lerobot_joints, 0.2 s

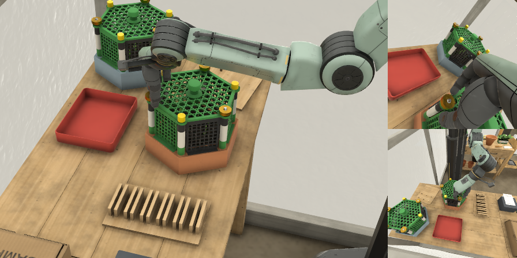R joints 42 25 74 -36 -85 69, 459 -496 187, -1 -2 -100, -38 -92 2, 25, tips 20 26 149, 19 87 150, 8 53 85, -13 50 76. Torso joints 834. Camera 1018 432 1038, -44 -60 -67, -82 57 3
{"j1.pos": 42.2, "j2.pos": 25.4, "j3.pos": 73.8, "j4.pos": -35.7, "j5.pos": -85.2, "j6.pos": 68.8, "grip.pos": 21, "thumb_x.pos": 20.1, "thumb_y.pos": 25.9, "thumb_z.pos": 148.8, "index_x.pos": 19.3, "index_y.pos": 86.9, "index_z.pos": 149.9, "middle_x.pos": 8.1, "middle_y.pos": 52.7, "middle_z.pos": 84.5, "ring_x.pos": -13.3, "ring_y.pos": 49.7, "ring_z.pos": 76.3, "t1.pos": 833.8}

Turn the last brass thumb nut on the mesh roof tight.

{"j1.pos": 42.3, "j2.pos": 25.8, "j3.pos": 73.0, "j4.pos": -35.7, "j5.pos": -84.8, "j6.pos": 68.9, "grip.pos": 11, "thumb_x.pos": 19.2, "thumb_y.pos": 35.1, "thumb_z.pos": 148.7, "index_x.pos": 20.4, "index_y.pos": 78.1, "index_z.pos": 149.8, "middle_x.pos": 8.1, "middle_y.pos": 52.6, "middle_z.pos": 89.6, "ring_x.pos": -13.3, "ring_y.pos": 49.1, "ring_z.pos": 78.6, "t1.pos": 833.8}
